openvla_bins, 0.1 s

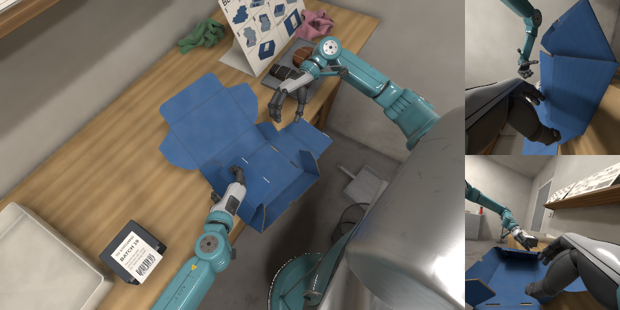R 156 -108 789, -13 93 35, -91 3 -42, 50, tips 15 8 124, 21 74 126, 4 73 125. L -23 80 762, -31 -31 90, -67 74 2, 68, tips 15 -6 125, 21 -88 126, 4 -88 125. Base. Camera 1628, -8 -49 -87

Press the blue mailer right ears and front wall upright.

125 128 130 140 128 121 104 128 131 128 128 128 128 128 128 128 128 128 128 128 128 128 180 128 128 128 128 128 128 128 128 128 128 128 128
